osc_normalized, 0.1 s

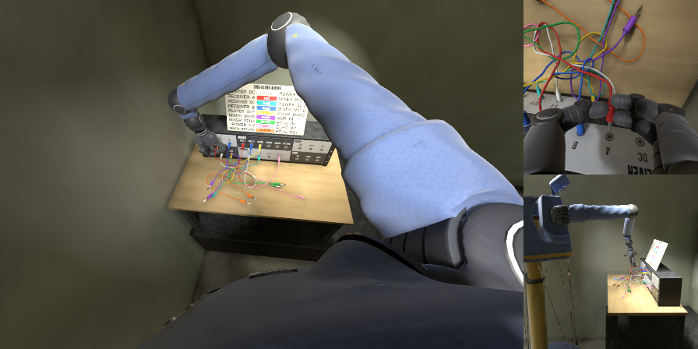R 857 4 147, 16 -20 -97, 41 90 -12, 4, tips 0 -15 159, 15 9 160, -15 15 162. Head -19 53. Camera 128 -9 854, 57 -20 -80, -32 -95 1

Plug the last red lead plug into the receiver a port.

[0.015, -0.006, -0.011, 0.000, 0.000, 0.000, 1.00, 0.000, -0.019, 0.013, 0.000, 0.018, 0.012, 0.000, 0.012, 0.006, 0.000, 0.000]
